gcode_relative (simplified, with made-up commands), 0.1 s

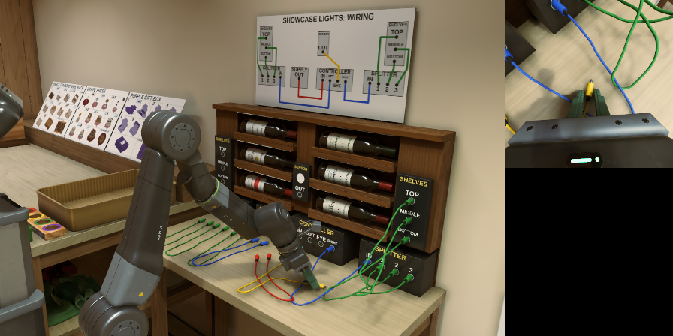R 565 -172 799, 40 -34 -85, -64 -77 0, 19. Base. Camera -347 -797 1414, 70 66 -26, 69 -72 1

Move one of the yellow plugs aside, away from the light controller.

G91 G1 X0.0 Y0.0 Z0.0 A0.0 B0.0 C0.0 S29.8
